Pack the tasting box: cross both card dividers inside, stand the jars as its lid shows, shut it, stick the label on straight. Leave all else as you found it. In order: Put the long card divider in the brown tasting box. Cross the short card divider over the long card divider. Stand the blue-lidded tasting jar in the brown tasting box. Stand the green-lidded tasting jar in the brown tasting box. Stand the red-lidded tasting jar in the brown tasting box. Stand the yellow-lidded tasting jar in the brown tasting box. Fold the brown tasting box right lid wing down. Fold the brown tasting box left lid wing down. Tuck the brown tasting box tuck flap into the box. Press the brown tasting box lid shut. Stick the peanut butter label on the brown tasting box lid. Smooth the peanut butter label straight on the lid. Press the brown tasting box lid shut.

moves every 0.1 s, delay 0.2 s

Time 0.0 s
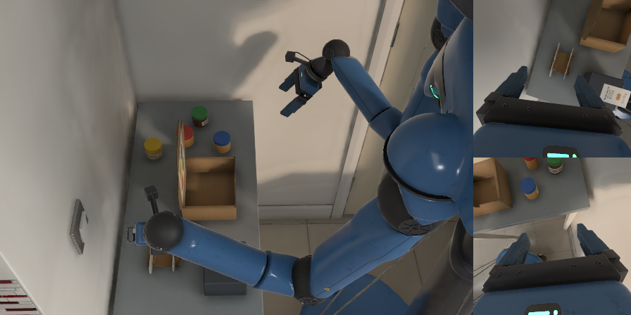C553 R535809538444583501501500600094e610774470 L451792413476586545597519514094e538768374

hold
R501500496504495500500 L505502499498504503500
R501501491510486499500 L511504497495511507500
R502501484517476497500 L520508495492520511500
R503501478523467496500 L528511493488528515500
R504502474526462496500 L533514492485534518500
R504502473527459496500 L536515492483538520500
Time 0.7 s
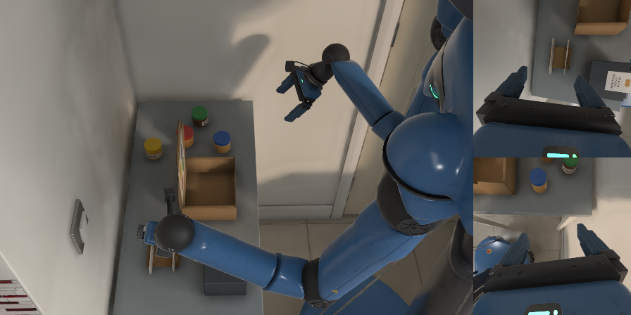C553 R536810531447585502467477592094e613774466 L459795412475588541592535483094e547771372

R503502472528458495500 L538516492482540519500
R503503473527457495500 L538516491481540518500
R503503473526457494500 L538516491480540518500
R503502473526457493500 L537516491480541517500
R504502472525457493500 L537516491480541515500
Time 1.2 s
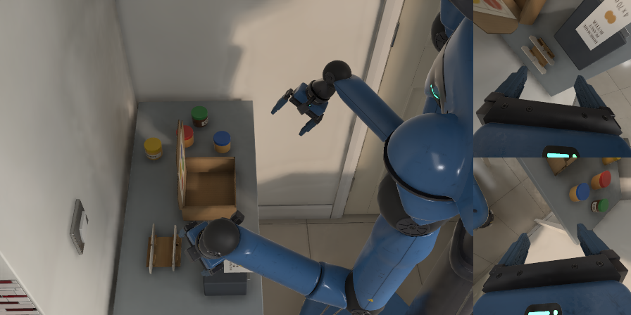C553 R538811516452587506415452520094e622773457 L479804407469590531537541417094e571774367

R504503472524456493500 L537515491480540514500
R503503473524456493500 L533513492482536512500
R503502473523456492500 L527511494485529509500
R503502475521459492500 L519509496488522506500
R502502478518463493500 L512506497492515504500
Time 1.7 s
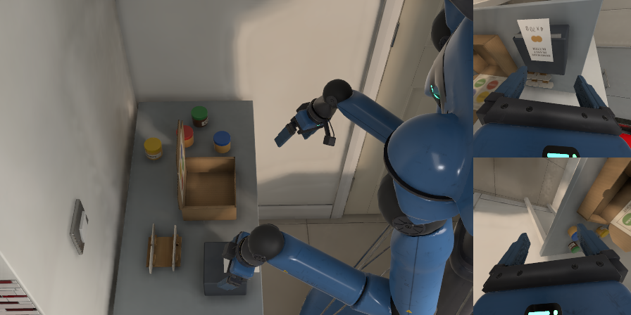C553 R540813501458590510431476431094e633770455 L498812402465591522465509407094e591771359

R501502483513472494500 L507503498496508502500
R501501489509482496500 L503501500
R501501494505490498500
hold
R500500500500499500500
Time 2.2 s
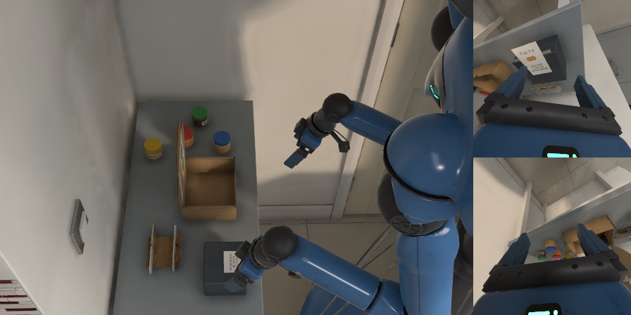C553 R541813493461591513469500405094e638769457 L502813401464591520451500413094e594769356

hold
hold
B501497502
B504489508
B509477516
B514466523
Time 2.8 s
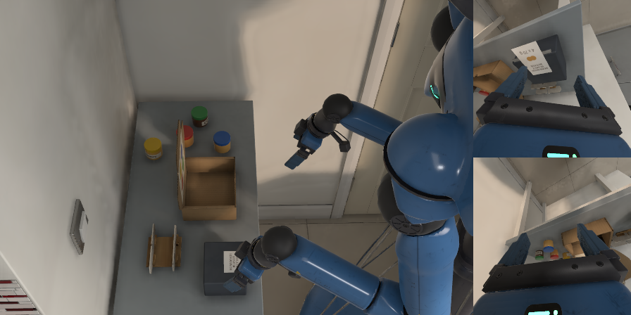C553 R540813493461591512471500404094e637769459 L502813402464591520452500412094e595769358

B518456528
B521449533
B523445537
B525443540
B525442540
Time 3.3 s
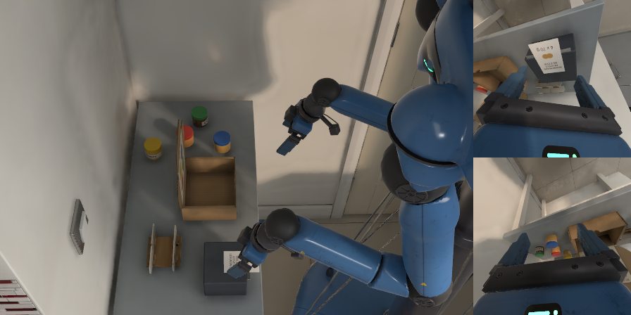C553 R532813510460591508481500402094e631769489 L503813415462591516462500408094e600769383

B524444539
B522448536
B520454532
B516461527
B512470521
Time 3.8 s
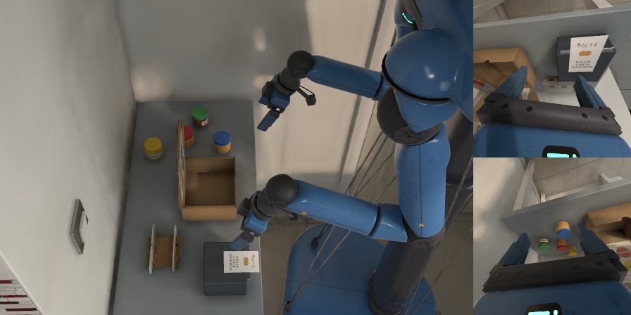C553 R516814531459591502496500400094e618769524 L502813433461591510476500403094e603769415

B507481513
B503492506
hold
hold
hold
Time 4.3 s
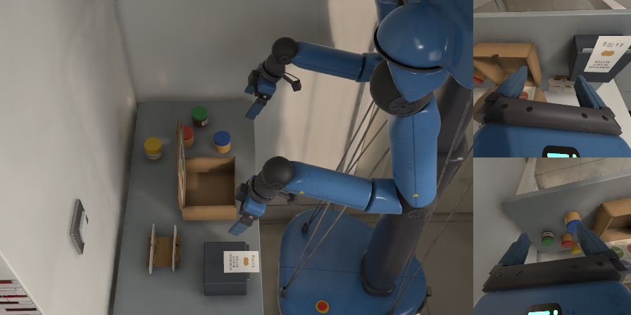C553 R510814539459591499501500400094e613769534 L501813440460591508481500402094e603769425

hold
hold
hold
hold
hold
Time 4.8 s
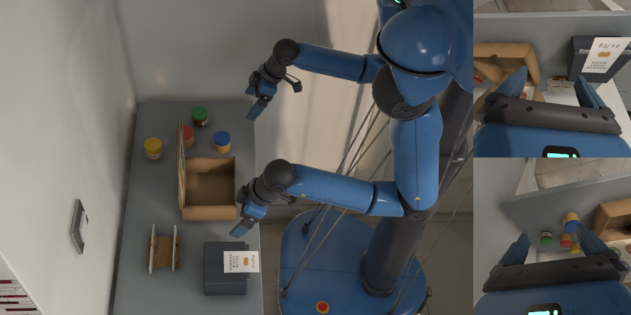C553 R510814538459591500501500400094e613769534 L501813439460591508481500402094e603769424

hold
L491502498499506499460
L480505497497513497460
L468507496496520496460
L459510494496527495500
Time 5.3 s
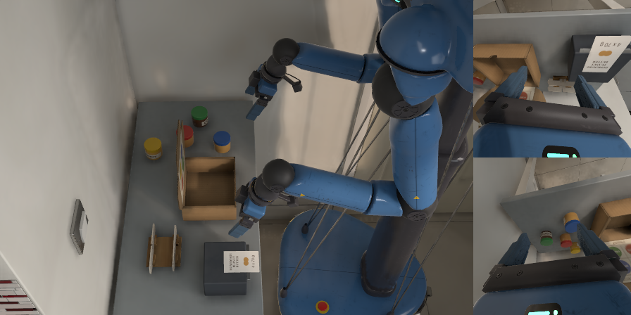C553 R510813538459591500501500400094e613769534 L498814438462592509475499403094e598771426

L453512492496531495460
L450512491497534496460
L449511491498535497467
L449511491499535498500
L451511492500534498500
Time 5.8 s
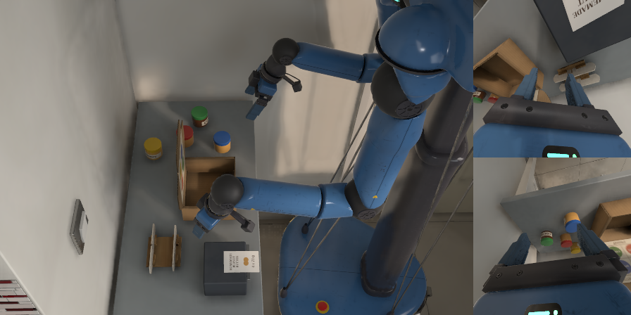C553 R510813538459591500501500400094e613769534 L474820435478595520427498432044e562773427

L454510492501532499500
L460508493502528500500
L467507495503523501500
L477506496502516501500
L486503497501510501500
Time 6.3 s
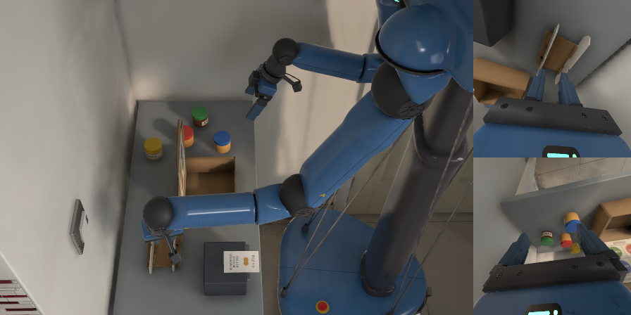C553 R510814538459591500501500400094e613769534 L449826431496595531401501484030e528760422

L494501498
L499500500500501500500
hold
hold
L500512501500501500494
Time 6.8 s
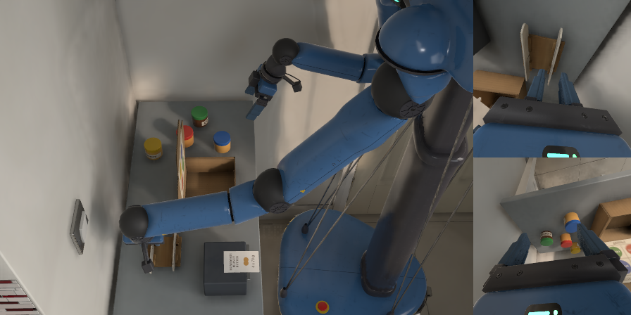C553 R510813538459591500501500400094e613769534 L443827429499594533400500498030e521755421

L500524501
L500523501
L500517500
L500509500
hold
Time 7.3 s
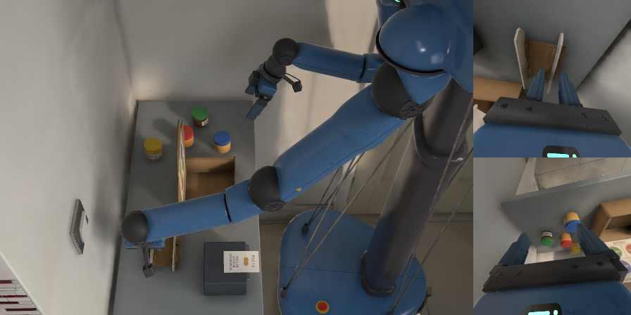C553 R510813538459591500501500400094e613769534 L443836430500594533400500499026e517752420

hold
hold
hold
L500500500500500500476
hold
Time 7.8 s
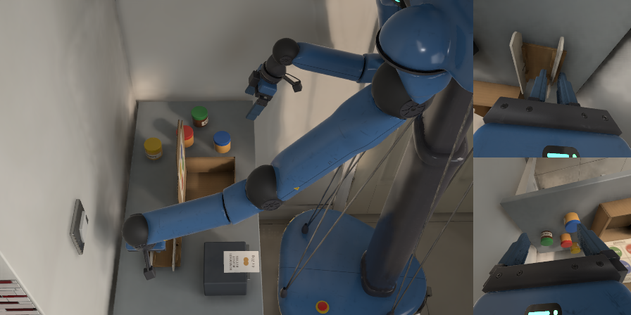C553 R510813538459591500501500400094e613769534 L443837430500594533400500498024e517752420

hold
hold
hold
hold
L501498500
L503487499500501501500
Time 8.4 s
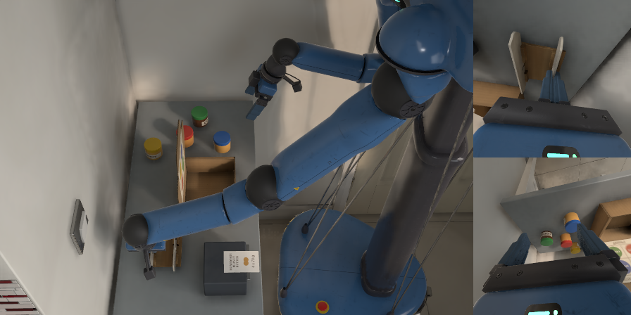C553 R510813538459591500501500400094e613769534 L443837430500594533400500498002e517752420

L508476497500502501500
L522476491501505503500
L536480485502507505500
L544481491501507504500
L545478504497505503500
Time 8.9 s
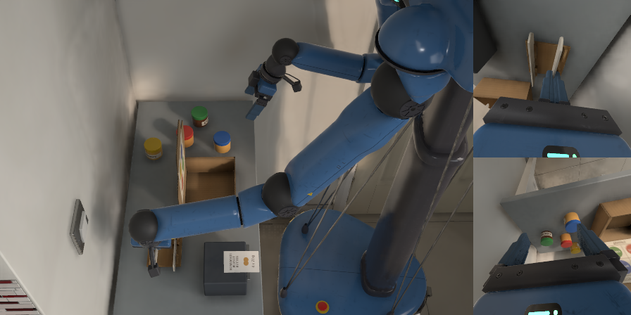C553 R510814538459591500501500400094e613769534 L452827426497594534400495505002e532762420

L545476516494503502500
L543476529492501500500
L537481541494498498500
L528489551498497498500
L518497557501496497500
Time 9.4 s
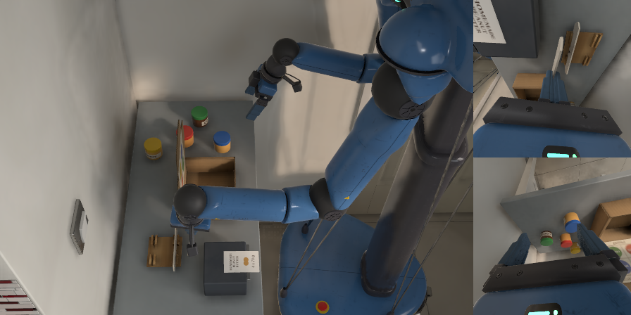C553 R510813538459591500501500400094e613769534 L475815437495597524401493509002e557772427

L509505561504496496500
L504508560506496497500
L502508555506496497500
L502506545505496497500
L501504531504497498500
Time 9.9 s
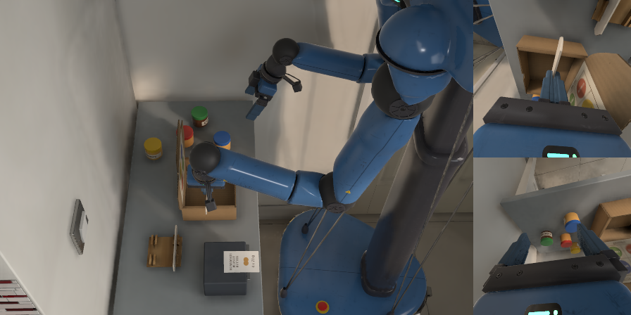C553 R510813538459591500501500400094e613769534 L481817465498596528400497502002e559772431

L501502518
L500501507
L500500502501500500500
L500500500
hold
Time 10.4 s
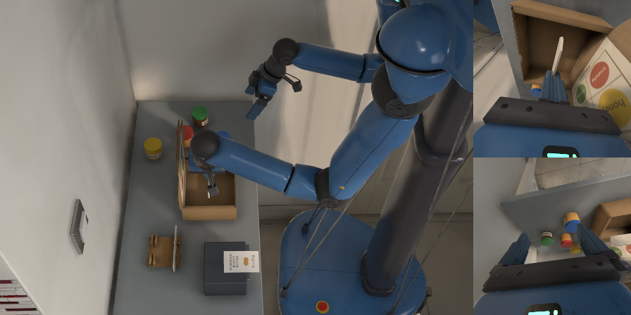C553 R510813538459591500501500400094e613769534 L481818477499594533400500498002e557772434

L500506500
L499518501
L499529501
L499536501
L500535500
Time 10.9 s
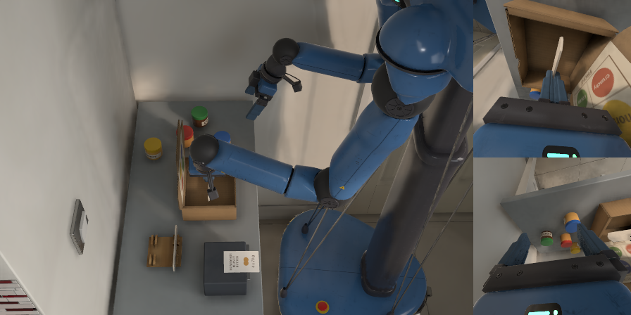C553 R510813538459591500501500400094e613769534 L481826478500594533400500498002e557772434

L500526500
L500516500
hold
L500501500
hold
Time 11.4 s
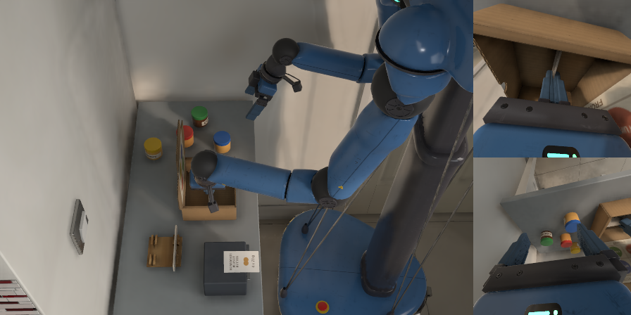C553 R510813538459591500501500400094e613769534 L480838478499594533400500498002e556771434

hold
R500500500500500500481 L500500500500500500524
hold
hold
hold
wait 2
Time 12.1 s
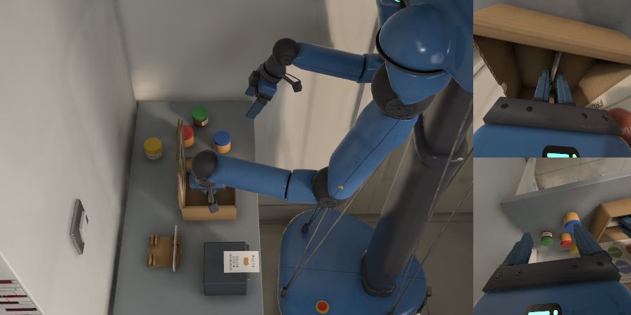C553 R510814538459591500501500400075e613769534 L480838478499594533400500498026e556771434

R496501497 L500494500
R489506491500499498500 L500481500
R481511483500498497500 L501470492
R472515476500497496500 L502467478502499501500
R469516474500497495500 L503471463503498502500
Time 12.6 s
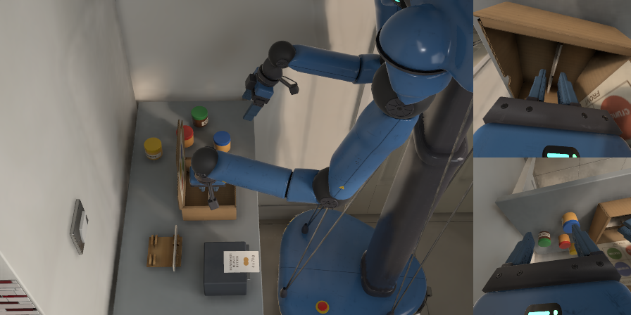C553 R506816534461592499503500400075e608771536 L481831476499594533400500498026e558772434

R472514475500497496500 L503480449504498502500
R478511480500498497500 L499488442503498502500
R485508486500499498500 L490495441
R492504492500499499500 L478502445
R497502497 L467508451498501499500
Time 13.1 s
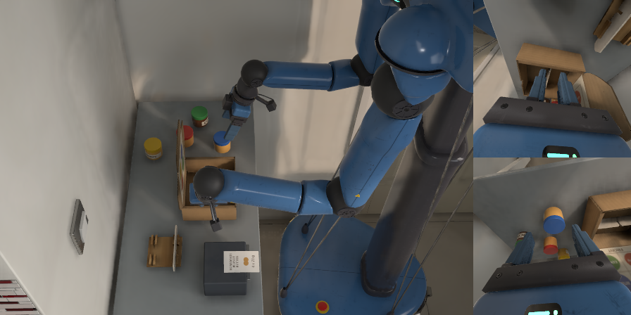C553 R492823522468595498507500400075e590774536 L480821450494592538400496495026e563773428

L462512457496502498500
L462513463496502497500
L469510471497502498500
L479507479497501499500
L489504488
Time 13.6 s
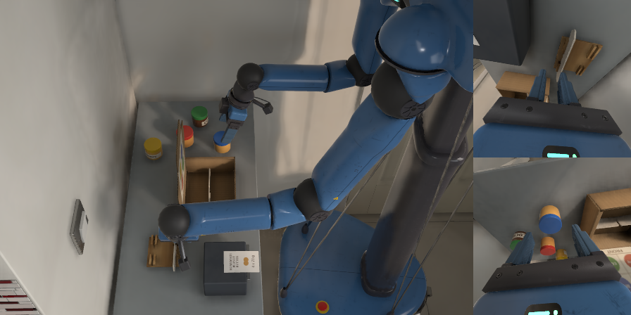C553 R491824522468595498507500400075e589774536 L461826428499594534400500498026e541766422

R501499501
hold
L500500500
hold
hold
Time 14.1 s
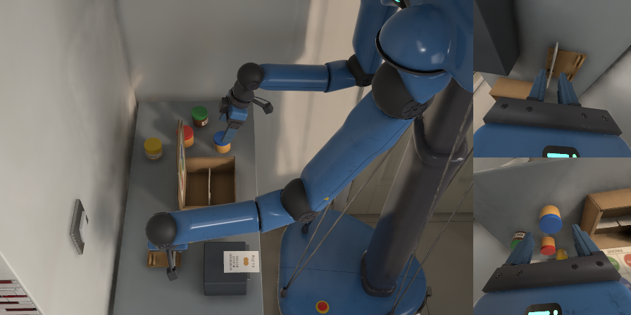C553 R491824522468595498507500400075e589774536 L459827425499594533400500498026e537765420

R496512500 L501512500500501500497
R493522501 L502523500500501500497
R493522501 L501523500
R494516501 L499517500
R496509501 L499509500
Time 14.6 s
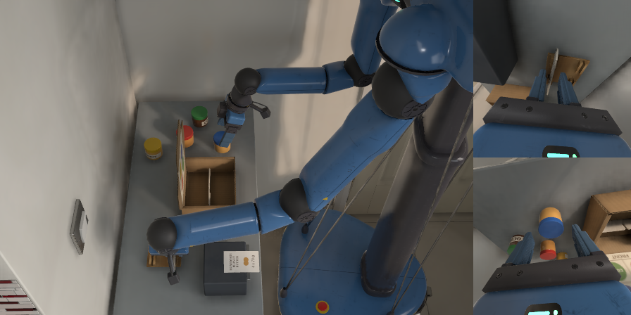C553 R489830522468595498507500400075e587774536 L459834425500594533400500499024e536764420

L500502500
hold
hold
hold
hold
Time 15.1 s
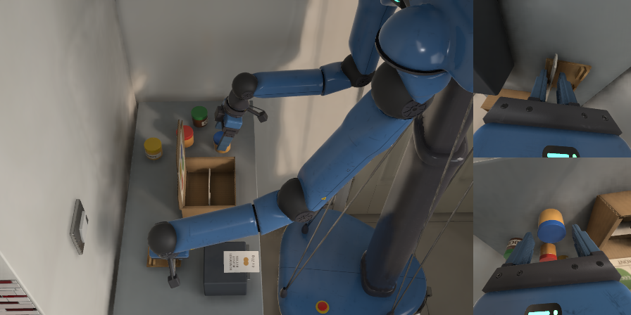C553 R488834522468595498507500400075e585774535 L459837425500594533400500499023e535764420

R500500500500500500468 L500500500500500500477
hold
hold
hold
hold
hold
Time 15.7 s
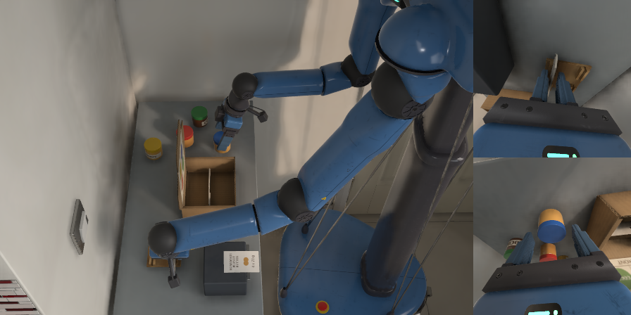C553 R488834522468595498507500400061e586774535 L459837425500594533400500499005e535764420

R500498500 L500497500
R500489500 L502485501
R499478502 L507473503501500501500
R494470508500501500500 L520467508502498503500
R489465514500502500500 L533465513503497504500
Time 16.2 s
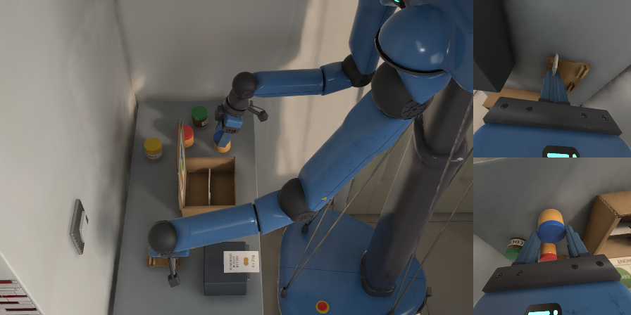C553 R488831522468595498507500400051e586774535 L459833425499594533400499499002e538765421

R487468517500503500500 L541462517505496505500
R485473519500503500500 L544461520505496505500
R488481515500503500500 L544463525504491503500
R491487510 L541467531503484501500
R495493505 L532478536502475498500
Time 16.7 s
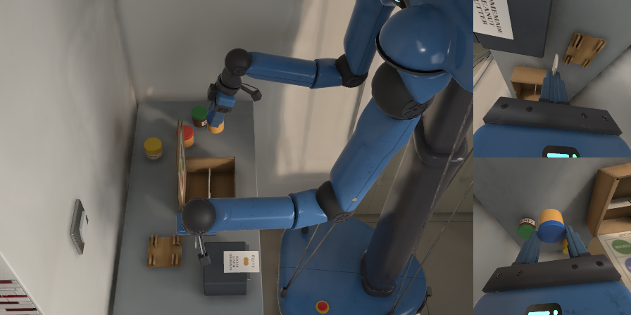C553 R481814531468595499503500400051e578773535 L478813433488592538401491491002e566773426

L522490539501468495500
L511501539500465493500
L502508537499464493500
R500500500 L497512535499463494500
L495514533500463496500
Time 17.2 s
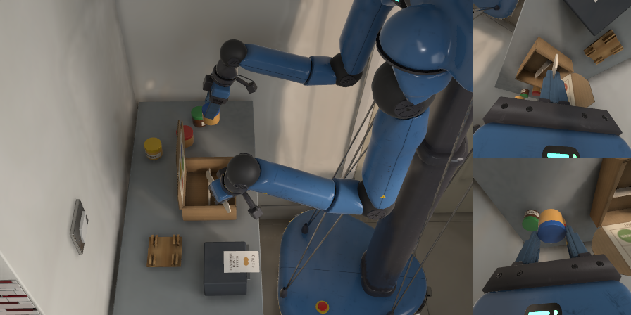C553 R480812532468595499502500400051e576773535 L491805451477593530416496446002e581774428

L495514533500462497500
L495514533500462499500
L496513530501466500500
L497512526502472501500
L497513517501481501500
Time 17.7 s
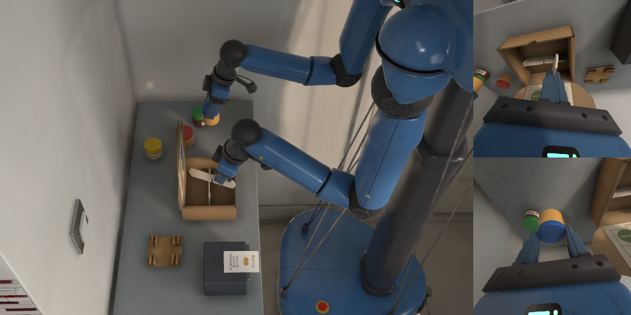C553 R480812532468595499502500400051e576773535 L488814472469595506477499403002e574774429

L499514507501491500500
L500510502501497500500
hold
hold
hold
